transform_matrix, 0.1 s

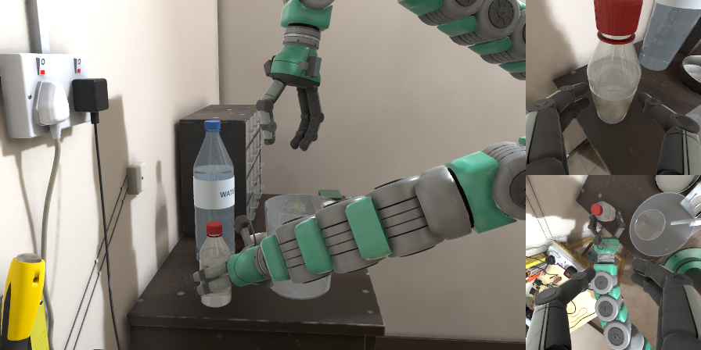R 832 -70 311, 18 13 -98, -83 -51 -22, 50, tips 0 -34 145, 12 33 147, -12 33 147. L 945 -105 54, 50 -72 -49, -82 -57 -1, 67, tips 0 42 145, 12 -42 147, -12 -42 146. Camera 973 695 435, -13 -96 -23, -99 13 0
right matrix: 0.528 -0.831 0.177 0.832 -0.849 -0.511 0.134 -0.070 -0.021 -0.221 -0.975 0.311; gripper: 0.050; thumb: 0.000 -0.034 0.145; index: 0.012 0.033 0.147; middle: -0.012 0.033 0.147
left matrix: 0.271 -0.821 0.503 0.945 -0.403 -0.571 -0.715 -0.105 0.874 -0.009 -0.486 0.054; gripper: 0.067; thumb: 0.000 0.042 0.145; index: 0.012 -0.042 0.147; middle: -0.012 -0.042 0.146

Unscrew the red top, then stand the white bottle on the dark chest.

right matrix: 0.528 -0.831 0.176 0.832 -0.849 -0.511 0.134 -0.070 -0.022 -0.221 -0.975 0.311; thumb: 0.000 -0.034 0.146
left matrix: 0.263 -0.821 0.507 0.945 -0.374 -0.571 -0.731 -0.105 0.889 0.003 -0.457 0.053
